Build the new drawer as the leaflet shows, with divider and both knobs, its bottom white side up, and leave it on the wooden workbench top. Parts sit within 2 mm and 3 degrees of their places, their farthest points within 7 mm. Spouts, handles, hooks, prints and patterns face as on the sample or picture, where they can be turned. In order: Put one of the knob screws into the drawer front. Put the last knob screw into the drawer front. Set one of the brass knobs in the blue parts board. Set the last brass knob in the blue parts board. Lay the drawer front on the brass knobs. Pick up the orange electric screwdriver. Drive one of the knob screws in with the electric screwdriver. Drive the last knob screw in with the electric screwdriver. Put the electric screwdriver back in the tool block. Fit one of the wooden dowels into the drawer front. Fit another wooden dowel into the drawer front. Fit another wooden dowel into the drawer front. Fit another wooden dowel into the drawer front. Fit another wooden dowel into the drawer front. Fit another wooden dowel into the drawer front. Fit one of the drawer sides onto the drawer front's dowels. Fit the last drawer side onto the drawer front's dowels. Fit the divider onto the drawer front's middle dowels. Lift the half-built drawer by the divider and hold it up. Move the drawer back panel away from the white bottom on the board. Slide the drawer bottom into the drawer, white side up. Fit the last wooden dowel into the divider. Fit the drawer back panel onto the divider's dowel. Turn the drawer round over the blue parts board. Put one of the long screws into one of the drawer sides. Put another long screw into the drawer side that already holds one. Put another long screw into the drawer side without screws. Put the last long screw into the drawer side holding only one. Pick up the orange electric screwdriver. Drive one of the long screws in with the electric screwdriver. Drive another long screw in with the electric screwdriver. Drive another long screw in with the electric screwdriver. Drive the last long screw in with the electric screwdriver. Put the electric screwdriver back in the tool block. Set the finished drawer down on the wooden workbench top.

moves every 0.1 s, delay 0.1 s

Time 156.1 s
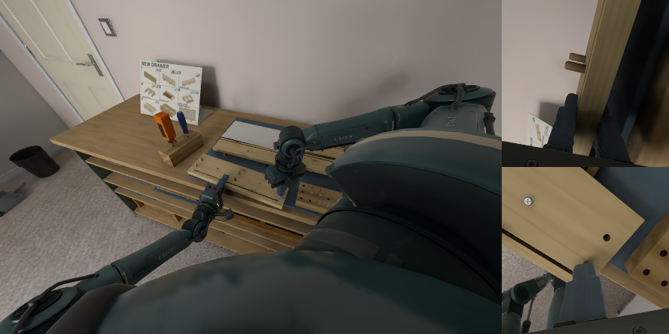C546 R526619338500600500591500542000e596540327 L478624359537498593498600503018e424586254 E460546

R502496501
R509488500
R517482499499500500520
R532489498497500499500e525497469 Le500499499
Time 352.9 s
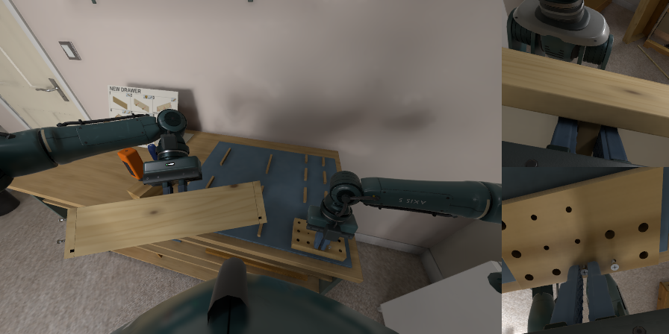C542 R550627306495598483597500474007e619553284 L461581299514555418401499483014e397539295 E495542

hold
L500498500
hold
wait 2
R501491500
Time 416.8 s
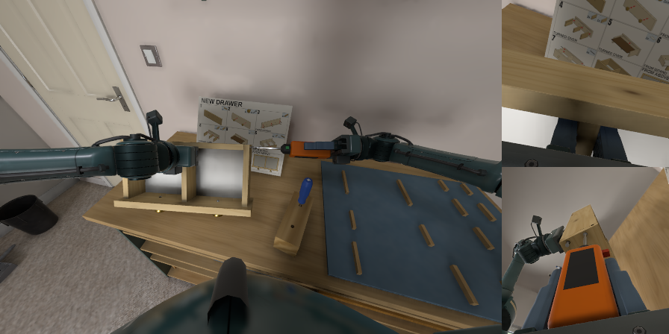C542 R537572352400505508509574567042e621547282 L455579355508557582600500490015e383532281 E495542

hold
hold
hold
hold
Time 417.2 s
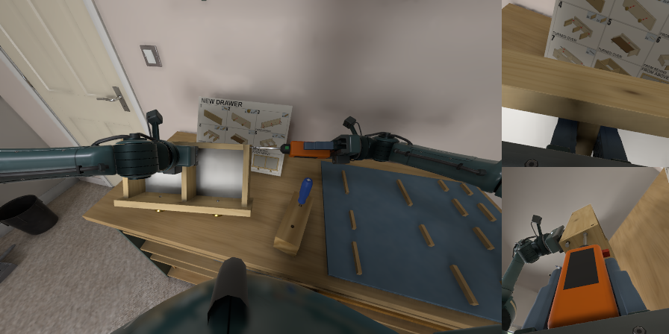C542 R537572352400505507509573567042e621547282 L455579355509557582599500490015e382532281 E495542

hold
hold
hold
R483498496498498502500
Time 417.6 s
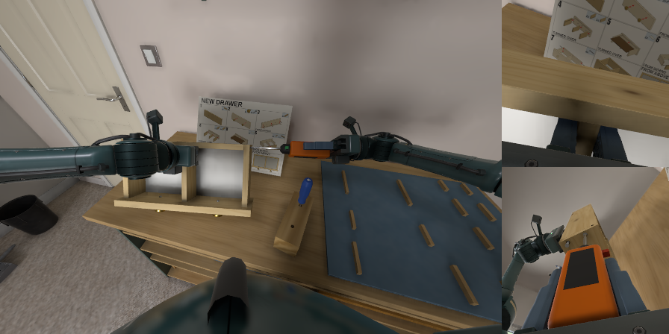C542 R537572352400505507509573567042e621547282 L455579355509557581599500489015e383532281 E495542

Re495498508
hold
hold
hold
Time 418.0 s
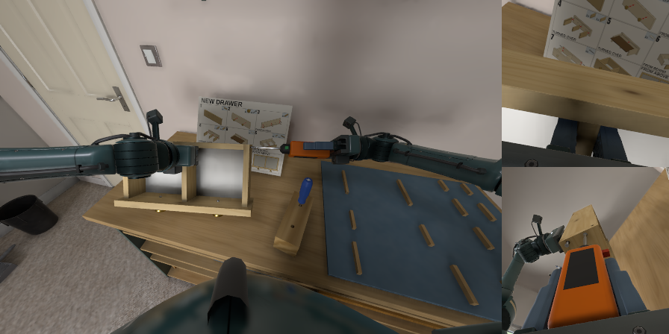C542 R537572352400505507508573568042e621547282 L455579355509558581599499489015e383532281 E495542

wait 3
R488499496497498501500 L514495496502506499500
R492499497 L509495497502504499500
R496499498497499501500 L503495499502501500500e500499500
R500499499498500500500 L499496500501499500500e502497501
R507499498 L499497499500499500500e502497501
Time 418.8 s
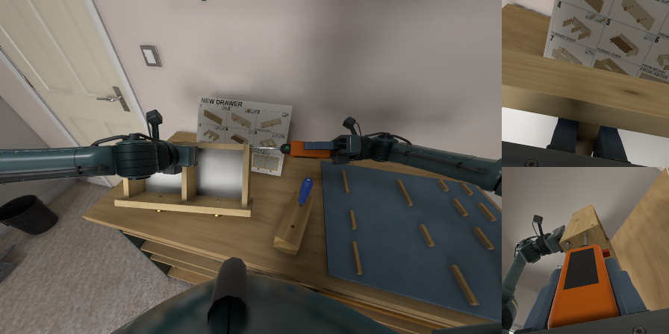C542 R537572352400504507508574567042e621547282 L455579355509557582599500489015e382532280 E495542

R514499497 Le500499500
R520498496
R521496493
R511492487
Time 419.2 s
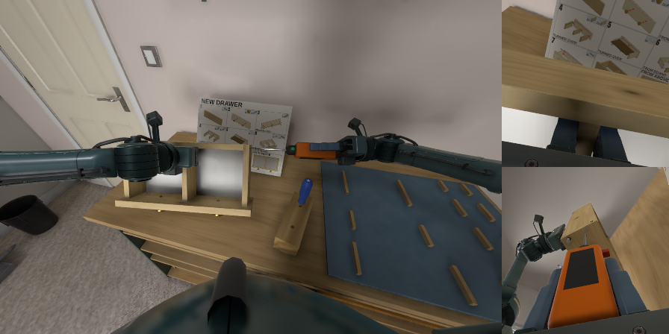C542 R542573351400505507508575566042e622546280 L455579356508556583600500490014e382533281 E495542

R500488483
R495487483
R496490486
R498494491
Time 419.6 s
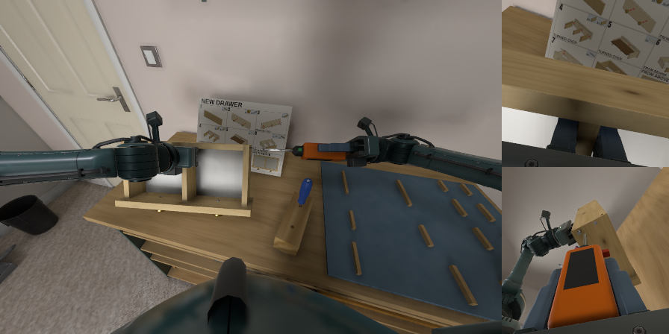C542 R544569345400505507508575566042e626544274 L455579356508556583600500490014e382533281 E495542

hold
hold
hold
R496498501500499500500
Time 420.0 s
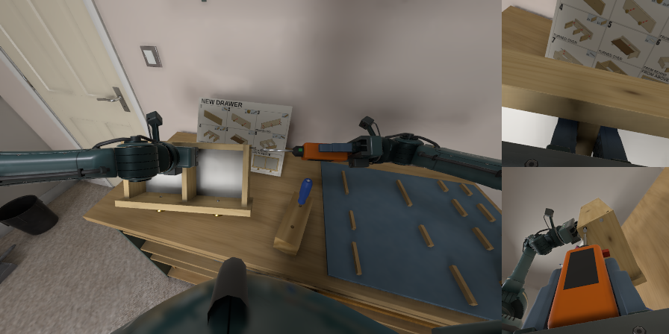C542 R544567343400505507508575566042e627544273 L455579356508556582600500490014e382533281 E495542

R492498502
R490498502
R492498501500500500500
R495499499 L502497498
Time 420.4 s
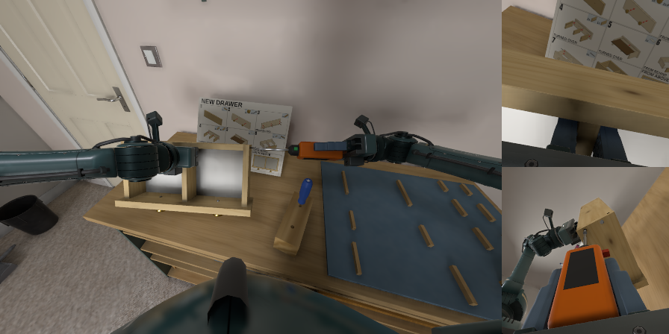C542 R540567344400505506508575566042e626544275 L455579356508556583600500491014e382533281 E495542

R495499498500499500500 L504497498
R494499498 L506497497499501500500
R493499497 L507496497499502500500
R492499497 L509496496
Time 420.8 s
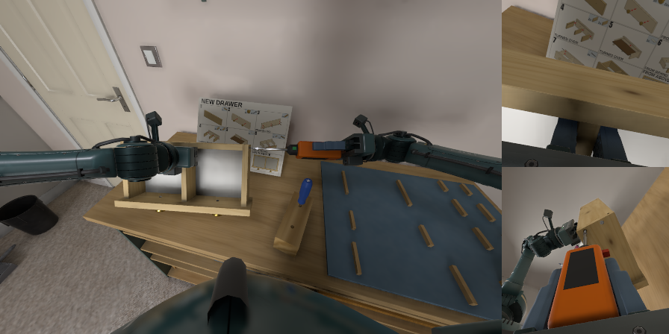C542 R540567345400506506508575566042e625544275 L454580356508556582600500490014e382533280 E495542

R491499497 L509496496500502501500
R490499497 L511496496
R489498497 L513496496499503501500
R487498497500498501500 L514495495499504501500
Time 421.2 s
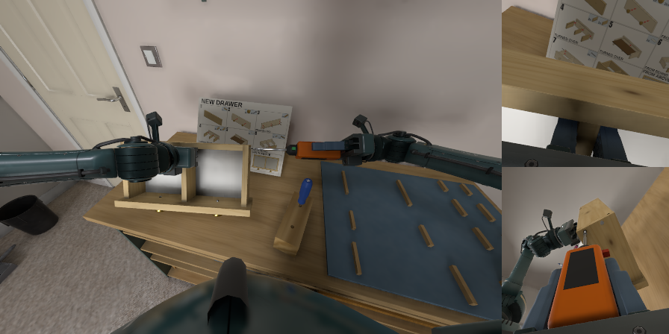C542 R540567345400506507509575566042e625544275 L454580356508556582600500491014e382533281 E495542

R486498496 L515494495
R485499496 L515495495
R484499496 L516495495500504501500
R483499496
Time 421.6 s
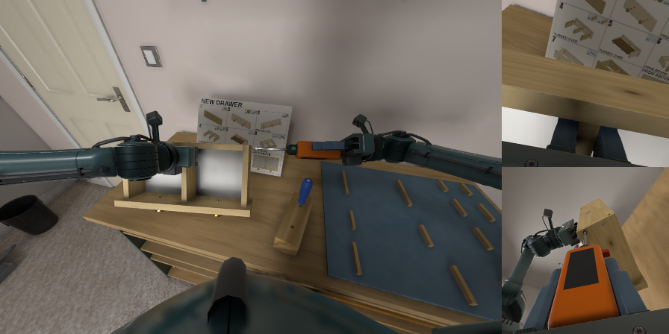C542 R539567345400505506508574566042e625544275 L455580356508557582600500490014e382533281 E495542

R483498496 L517495495
R483498496499498501500 Le506496507
hold
hold
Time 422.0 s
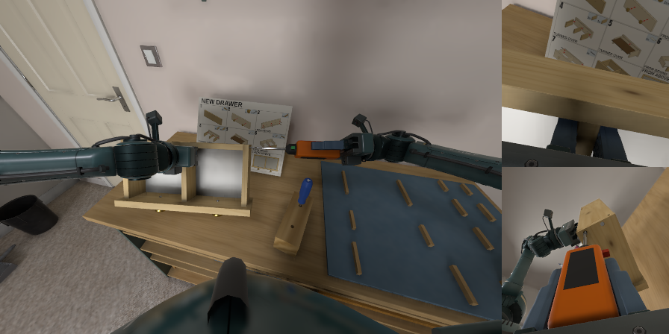C542 R539567345400505506508574566042e625544275 L455579356508557582600499490014e382533281 E495542

hold
hold
R484499496
hold
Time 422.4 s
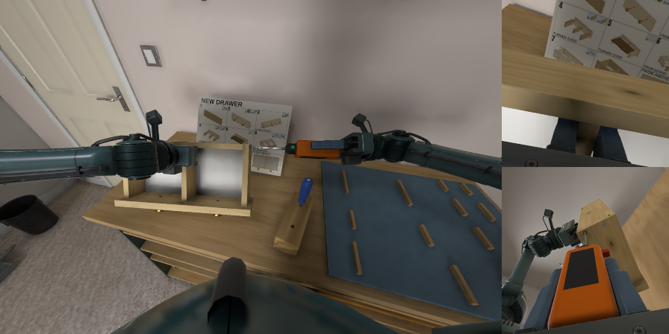C542 R539566345400505506508574566042e625544276 L455579356509557582599499490014e382532280 E495542

R484499496
hold
R484499496
R483499496
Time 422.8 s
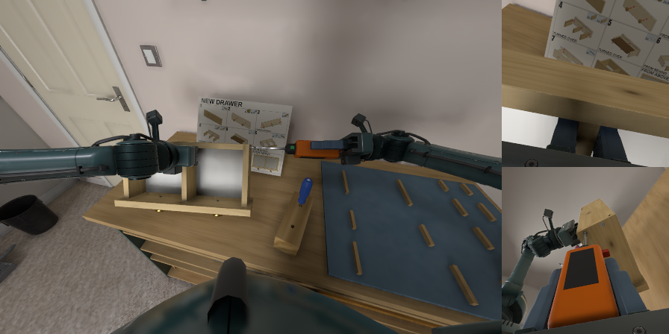C542 R538566345400505506508574566042e625544276 L455579356509557582599499490014e382532281 E495542

L516495495501504501500
hold
R484499496
R484499496
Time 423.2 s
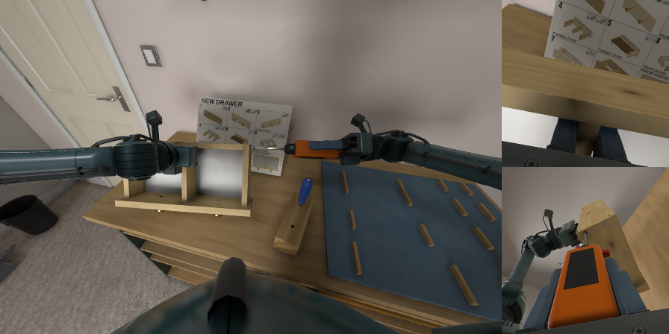C542 R538566345400505506508574567042e625545276 L455579356509557582599499490014e382533280 E495542

R484499496 L516494495
R483499496
hold
hold
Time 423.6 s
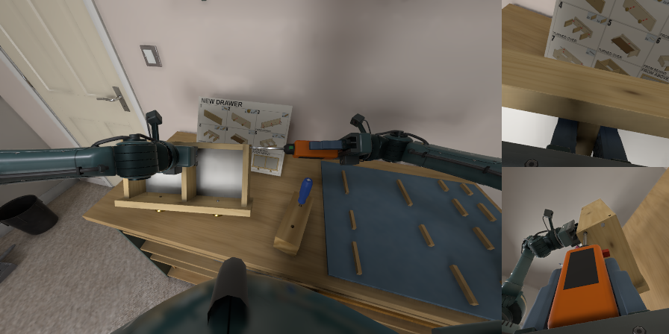C542 R538567345400505506508574567042e625545276 L455579356509557582599499490014e382533280 E495542

R484499496
R483499496
hold
L517494495
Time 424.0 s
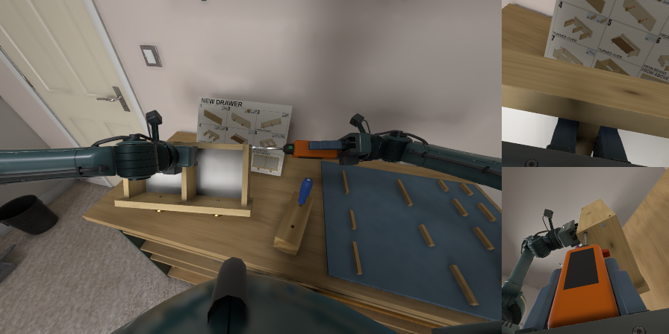C542 R537566345400505506508574567042e625545276 L455579356509557582599499490014e382533280 E495542

R483499496
hold
R483499496
R483499496
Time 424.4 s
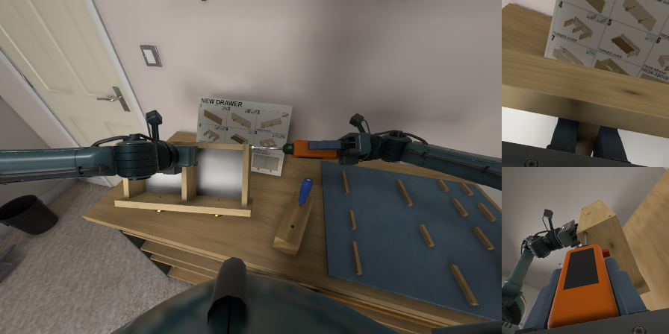C542 R537566345400505506508574567042e625545276 L455579355509557582599499490014e382532280 E495542

R483499496
R483499496
R483499496
R483499496
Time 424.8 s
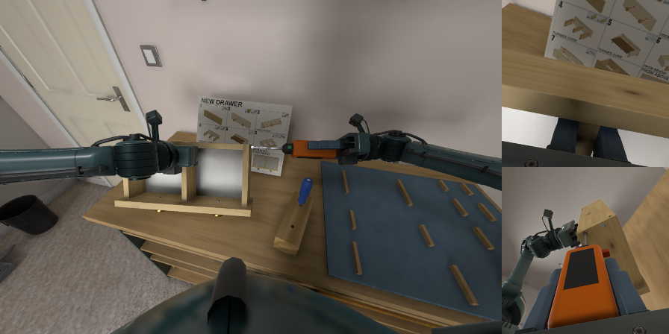C542 R537566345400505506508574567042e625545276 L455579355509557582599499490015e382532281 E495542

R483499496
R483499496 L517494495501505502500
R483499496
R482499496
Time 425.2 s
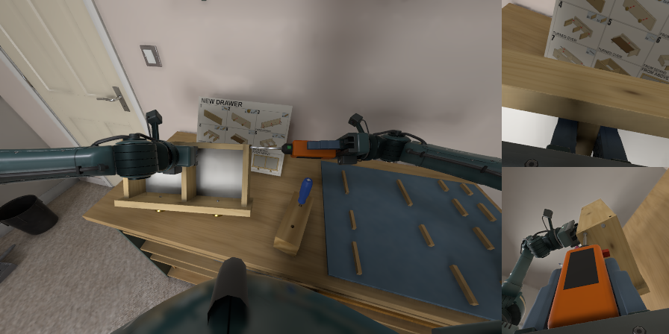C542 R536566345400505506508574567042e625545277 L455579355509557582599500490015e382532280 E495542

L517495495
hold
R483499496
R482499496 L518494495
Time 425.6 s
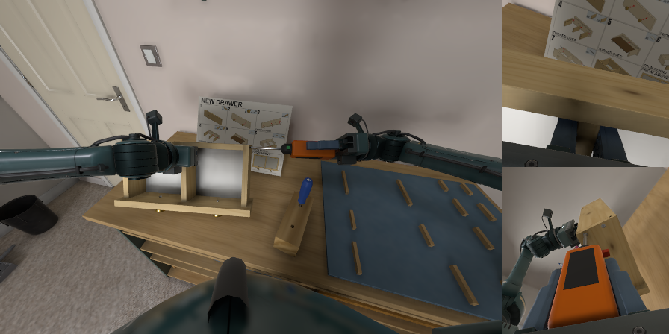C542 R536567345400505506508574567042e624545277 L455579356509557582599500489015e382532280 E495542

hold
hold
hold
hold
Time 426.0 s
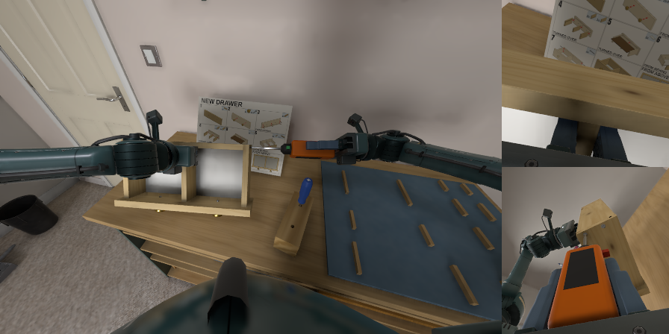C542 R536567345400505506508573567042e624545277 L455579355509557581599500490015e382532280 E495542

hold
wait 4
R487499496 L513495496502503501500e506496506
R491500497498499500500 L509495497502502501500e504496504
R494500498 L504495499501500501500e504499504
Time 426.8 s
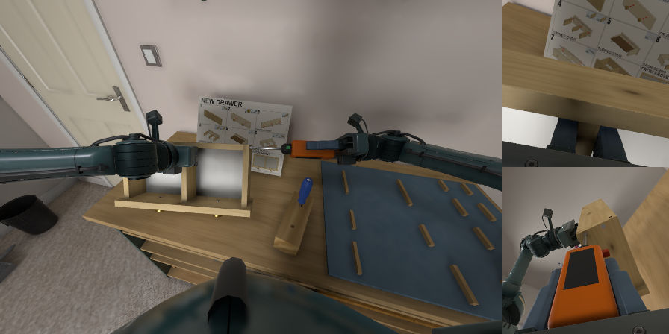C542 R536566345400505506508573568042e624545277 L455579355509557581599499489015e382532280 E495542

R500500499 L501495500501499500500e502500502
R507500498498499500500 L500496499e502499501
R516500497 Le501498500
R525499496
